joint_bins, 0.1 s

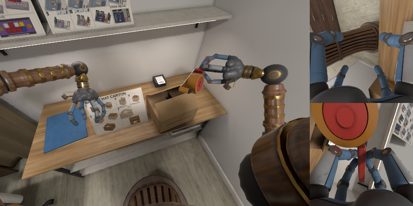R joints 92 40 -59 127 93 -73 6, 611 -382 510, 70 65 -29, 55 -24 80, 24, tips 0 -23 176, 21 5 176, 5 21 176, -18 -5 176. L joints 46 93 -110 92 121 -101 -92, 539 286 299, -67 1 -74, 53 71 -47, 129, tips 0 74 179, 75 0 179, 0 -75 178, -75 0 178. Torso joints 445. Base. Camera 113 -18 903, 61 -11 -78, -18 -98 0

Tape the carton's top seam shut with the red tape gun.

128 128 128 128 128 128 128 11 128 128 128 128 128 128 128 128 128 127 129 128 128 128 128 127 128 128 127 169 128 128 128 128 128 128 128 128 128 128 128 128 128 120 111 119
